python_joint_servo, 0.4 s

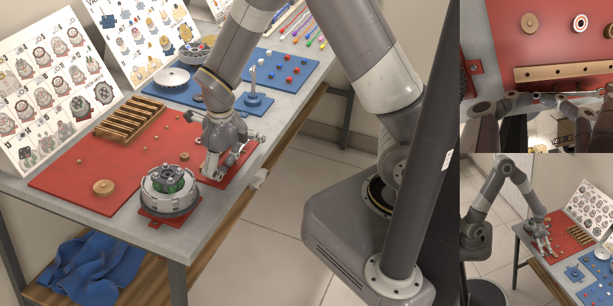R joints -41 28 -24 126 -2 31 74, 478 113 18, 7 -13 -99, 38 -91 14, 10, tips 0 -18 158, 30 125 157, 0 16 159, -30 124 157. Torso joints 754. Base. Camera -366 689 862, 65 -45 -61, -57 -82 1
arm.servo_j([-0.722, 0.490, -0.410, 2.195, -0.039, 0.549, 1.300])
arm.gripper.move(0.010)
arm.move_thumb(0.000, -0.018, 0.158)
arm.move_index(0.030, 0.125, 0.157)
arm.move_middle(0.000, 0.016, 0.159)
arm.move_ring(-0.030, 0.124, 0.157)
torso.move(0.754)
base.move(0.000, 0.000, 0.000)

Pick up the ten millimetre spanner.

arm.servo_j([-0.721, 0.493, -0.408, 2.195, -0.037, 0.547, 1.299])
arm.gripper.move(0.000)
arm.move_thumb(0.000, -0.007, 0.151)
arm.move_index(0.030, 0.119, 0.162)
arm.move_middle(0.000, -0.003, 0.150)
arm.move_ring(-0.030, 0.118, 0.162)
